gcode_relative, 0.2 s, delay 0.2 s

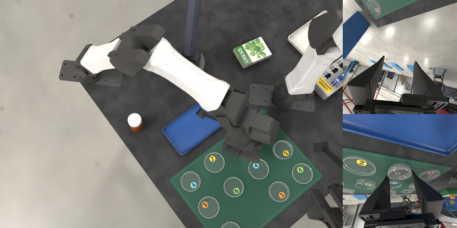R 230 171 21, 13 40 -91, -96 30 -1, 58. L 407 343 220, 62 -5 -78, -14 97 -18, 75. Camera 472 20 974, -30 -5 -95, -14 99 -1

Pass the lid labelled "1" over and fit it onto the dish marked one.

T1 G91 G1 X0.0 Y0.0 Z0.0 A0.0 B0.0 C0.0 S56.5
